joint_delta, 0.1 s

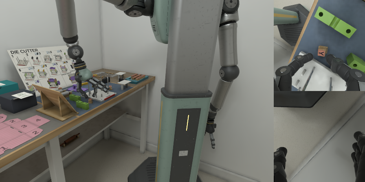R joints -16 10 -2 45 -6 -28 2, 150 -333 434, 1 -5 -100, 99 11 0, 126, tips 0 -75 145, 23 74 147, 0 74 147, -23 74 147. L joints 69 130 -124 123 -46 -1 -28, 29 481 869, -6 -23 -97, 19 95 -24, 24, tips 0 22 145, 23 -103 129, 0 -20 147, -23 -102 129. Torso joints 817. Base. Camera -861 334 1207, 93 -12 -34, -12 -99 2

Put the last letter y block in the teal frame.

Rt500500500i500500500m500500500r500500500 L502497494496504499498501t500500500i500500500m500500500r500501501 B500500500
